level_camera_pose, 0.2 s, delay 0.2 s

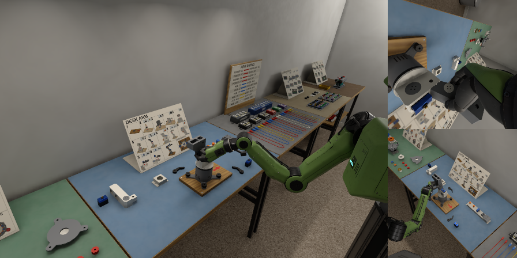R 75 624 960, -60 33 73, -63 36 -68, 33, tips 14 21 124, 23 68 125, 7 70 125, -10 43 56. Base. Camera 826, 3 46 89, 100 -6 0
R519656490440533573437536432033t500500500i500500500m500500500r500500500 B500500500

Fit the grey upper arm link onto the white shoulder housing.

R519656490440533573437537432038t500497500i500503500m500503500
